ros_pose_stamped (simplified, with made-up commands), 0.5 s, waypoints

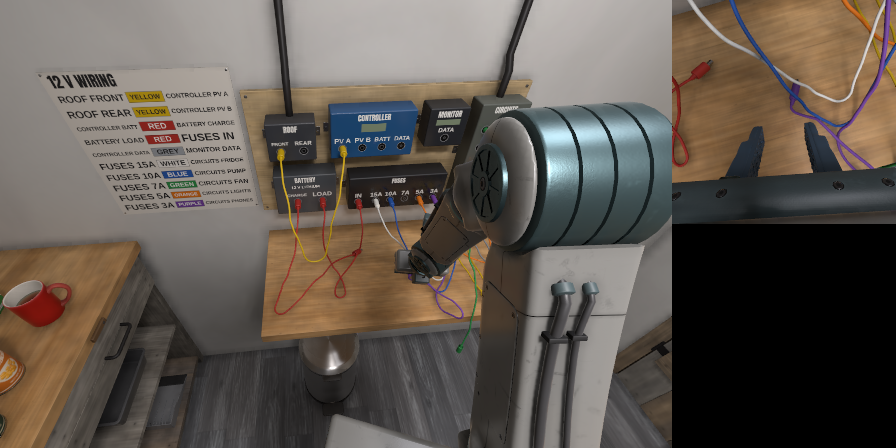R 521 107 967, 49 8 -87, 16 -99 0, 42. Base. Head 15 43. Camera 4 172 1576, 71 18 -68, 25 -97 0
pose: {position: {x: 0.5209, y: 0.1066, z: 0.9669}, orientation: {x: -0.963, y: -0.076, z: -0.257, w: 0.022}}
gripper: {position: 0.0419}
base: {forward: 0.0000, left: 0.0000, turn_left: 0.000}
head: {pan: 0.254, tilt: 0.751}

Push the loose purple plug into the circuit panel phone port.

pose: {position: {x: 0.5328, y: 0.1053, z: 0.9277}, orientation: {x: -0.959, y: 0.044, z: -0.278, w: -0.013}}
